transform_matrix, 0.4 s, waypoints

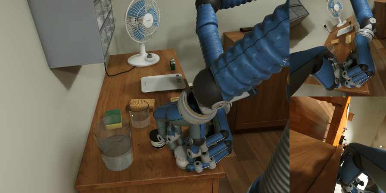R 664 219 16, 88 38 -27, -39 92 0, 23, tips 27 40 198, 28 108 200, 11 69 114, -19 65 100. L 675 223 65, 0 1 -100, -46 89 1, 47, tips 26 -38 198, 42 -112 200, 10 -111 199, -18 -69 90. Camera 759 775 578, 2 -87 -50, -99 3 -10
right matrix: -0.251 -0.395 0.884 0.664 -0.111 0.919 0.379 0.219 -0.961 -0.003 -0.275 0.016; gripper: 0.023; thumb: 0.027 0.040 0.198; index: 0.028 0.108 0.200; middle: 0.011 0.069 0.114; ring: -0.019 0.065 0.100
left matrix: -0.887 -0.461 -0.003 0.675 -0.461 0.887 0.011 0.223 -0.002 0.011 -1.000 0.065; gripper: 0.047; thumb: 0.026 -0.038 0.198; index: 0.042 -0.112 0.200; middle: 0.010 -0.111 0.199; ring: -0.018 -0.069 0.090

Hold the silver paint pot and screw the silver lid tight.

right matrix: -0.250 -0.397 0.883 0.664 -0.111 0.918 0.381 0.220 -0.962 -0.003 -0.274 0.016; gripper: 0.007; thumb: 0.028 0.063 0.193; index: 0.030 0.089 0.195; middle: 0.011 0.069 0.105; ring: -0.019 0.066 0.093
left matrix: -0.980 0.200 0.005 0.676 0.200 0.980 -0.003 0.225 -0.005 -0.002 -1.000 0.064; gripper: 0.032; thumb: 0.027 -0.050 0.196; index: 0.041 -0.105 0.199; middle: 0.010 -0.107 0.198
